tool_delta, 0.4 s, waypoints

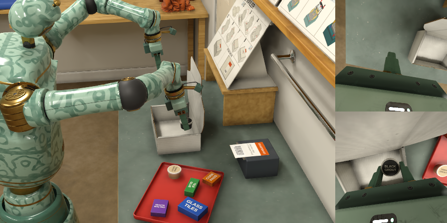R 39 834 1374, 24 97 5, 13 2 -99, 45. L -54 750 1682, 15 99 2, 14 -1 -99, 0. Base. Camera 933, -1 50 87, 100 3 0

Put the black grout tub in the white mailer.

R489489568501501500490 L500500500 B500500500
